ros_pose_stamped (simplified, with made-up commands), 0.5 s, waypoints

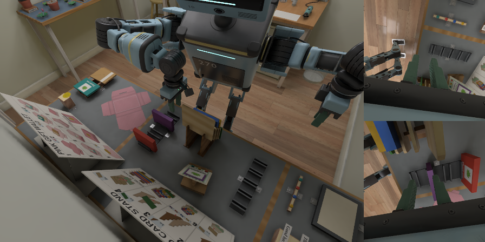R 423 -72 184, 2 0 -100, 99 -16 2, 33. L 380 408 301, 0 0 -100, 99 -16 0, 22. Base. Camera 890 211 785, -54 -29 -79, -44 90 -3
right_pose: {position: {x: 0.4226, y: -0.0719, z: 0.1836}, orientation: {x: 0.762, y: 0.647, z: 0.008, w: 0.009}}
right_gripper: {position: 0.0325}
left_pose: {position: {x: 0.3797, y: 0.4081, z: 0.3005}, orientation: {x: 0.762, y: 0.648, z: -0.001, w: 0.000}}
left_gripper: {position: 0.0222}
base: {forward: 0.0000, left: 0.0000, turn_left: 0.000}

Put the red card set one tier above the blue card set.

right_pose: {position: {x: 0.5576, y: -0.1581, z: 0.1177}, orientation: {x: 0.765, y: 0.644, z: 0.000, w: 0.003}}
left_pose: {position: {x: 0.3798, y: 0.4084, z: 0.3007}, orientation: {x: 0.762, y: 0.648, z: -0.001, w: 0.000}}
base: {forward: 0.0001, left: 0.0000, turn_left: 0.000}
